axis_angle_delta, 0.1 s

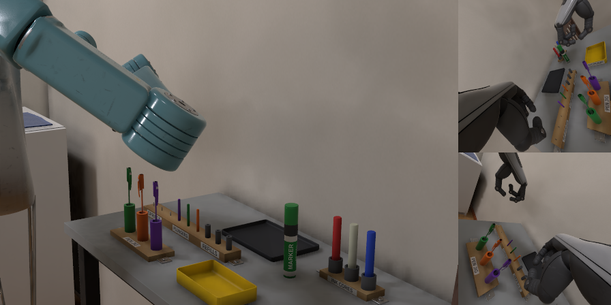R 407 -94 982, 7 5 -100, 88 46 9, 2, tips 17 34 107, 18 59 108, 6 44 71. L 454 149 985, 8 -7 -99, -78 61 -10, 5, tips 18 -32 106, 18 -62 108, 6 -43 74. Base. Camera -284 -1341 1384, 54 80 -26, 83 -55 1

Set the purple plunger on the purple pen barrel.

right position: 0.2 -4.4 1.2; rotation: 0.02 -0.05 1.00 9.0; gripper: 0.6; thumb: 0.0 -0.1 0.0; index: 0.0 0.3 0.0; middle: 0.0 0.0 0.2
left position: 2.7 -4.2 -1.4; rotation: 0.03 -0.06 1.00 7.0; gripper: 0.5; thumb: 0.0 0.0 0.0; index: 0.0 0.1 0.0; middle: 0.0 0.0 0.0
base: 0.0 0.0 0.0
